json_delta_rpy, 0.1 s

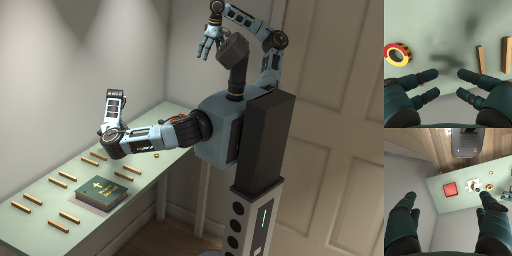R 406 -269 415, 0 0 -100, 0 100 0, 112, tips 19 -66 131, 19 66 131, -19 66 131, -19 -66 131. L 545 180 55, 6 -1 -100, 9 100 0, 27, tips 19 21 109, 19 -22 109, -19 -21 109, -19 22 109. Base. Camera -856 1266 1104, 58 -66 -48, -72 -69 8

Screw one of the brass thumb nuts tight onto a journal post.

{"right": {"position": {"x": 0.0, "y": -0.4, "z": -0.1}}, "left": {"position": {"x": 14.4, "y": -15.3, "z": -8.3}, "rotation": {"roll": 0.4, "pitch": -0.2, "yaw": 7.4}, "middle": {"middle_x": 0.0, "middle_y": -0.9, "middle_z": -0.3}}}
